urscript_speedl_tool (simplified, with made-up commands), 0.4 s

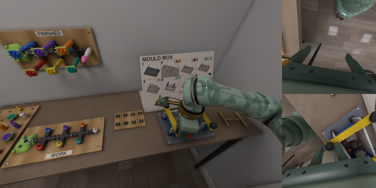R 154 389 203, 1 100 -1, 21 0 98, 37. L -458 448 -50, 1 100 2, 11 1 -99, 110. Base. Head -14 43. Camera 483, 0 68 73, 100 0 0

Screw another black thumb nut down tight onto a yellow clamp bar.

right: speedl(in_tool([-0.001, -0.001, 0.001, -0.01, 0.02, -1.55]), a=5)
right: rq_move(255)
left: speedl(in_tool([0.000, 0.000, 0.000, 0.00, 0.00, 0.00]), a=5)
left: rq_move(0)
set_base([0.000, 0.000, 0.000])
set_head([0.00, 0.00])
